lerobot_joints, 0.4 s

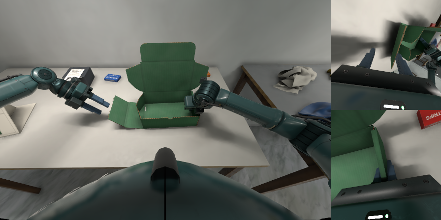R joints 54 36 -67 106 -141 83 -120, 515 -133 22, 46 3 -89, 5 -100 0, 9. L joints 67 66 -77 88 121 -68 12, 473 275 70, 3 -66 -75, 0 -75 66, 58. Torso joints 329. Base. Head 0 49. Camera 106 0 474, 66 0 -75, 0 -100 0
{"right_j1.pos": 54.0, "right_j2.pos": 35.9, "right_j3.pos": -67.3, "right_j4.pos": 106.2, "right_j5.pos": -141.1, "right_j6.pos": 83.2, "right_j7.pos": -120.2, "right_grip.pos": 9, "left_j1.pos": 67.2, "left_j2.pos": 65.9, "left_j3.pos": -77.1, "left_j4.pos": 88.3, "left_j5.pos": 121.2, "left_j6.pos": -67.6, "left_j7.pos": 11.9, "left_grip.pos": 53, "t1.pos": 329.1, "forward.pos": 0.0, "left.pos": 0.0, "turn_left.pos": 0.0, "pan.pos": -0.1, "tilt.pos": 48.7}

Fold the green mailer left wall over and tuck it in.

{"right_j1.pos": 53.2, "right_j2.pos": 35.8, "right_j3.pos": -68.0, "right_j4.pos": 105.5, "right_j5.pos": -142.8, "right_j6.pos": 81.8, "right_j7.pos": -119.9, "right_grip.pos": 7, "left_j1.pos": 65.7, "left_j2.pos": 63.7, "left_j3.pos": -78.7, "left_j4.pos": 88.7, "left_j5.pos": 122.4, "left_j6.pos": -62.7, "left_j7.pos": 13.8, "left_grip.pos": 60, "t1.pos": 329.1, "forward.pos": 0.0, "left.pos": -0.1, "turn_left.pos": 0.0, "pan.pos": -0.1, "tilt.pos": 48.7}
